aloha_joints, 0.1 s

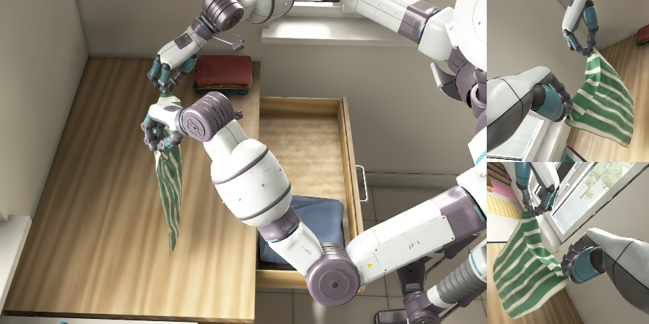R joints 114 47 -81 95 70 -53 17, 867 -158 581, 31 0 -95, 79 56 26, 0, tips 24 55 151, 34 68 154, 6 65 152. L joints 83 19 -29 91 49 -85 -14, 867 58 580, 31 0 -95, -63 75 -21, 0, tips 21 -56 150, 29 -68 154, 6 -64 152. Torso joints 495. Base. Camera 682 1061 1618, -1 -67 -74, -100 1 1
[1.453, 0.330, -0.499, 1.584, 0.849, -1.476, -0.245, 0.00, 0.021, -0.056, 0.150, 0.029, -0.068, 0.154, 0.006, -0.064, 0.152, 1.983, 0.828, -1.409, 1.664, 1.213, -0.924, 0.289, 0.00, 0.024, 0.055, 0.151, 0.034, 0.068, 0.154, 0.006, 0.065, 0.152, 0.495, 0.000, 0.000, 0.000]

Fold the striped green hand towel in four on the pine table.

[1.485, 0.319, -0.498, 1.557, 0.840, -1.465, -0.249, 0.00, 0.025, -0.078, 0.140, 0.029, -0.049, 0.145, 0.007, -0.059, 0.149, 2.008, 0.815, -1.406, 1.630, 1.233, -0.921, 0.250, 0.00, 0.025, 0.078, 0.140, 0.029, 0.048, 0.145, 0.007, 0.061, 0.149, 0.495, 0.000, 0.000, 0.000]
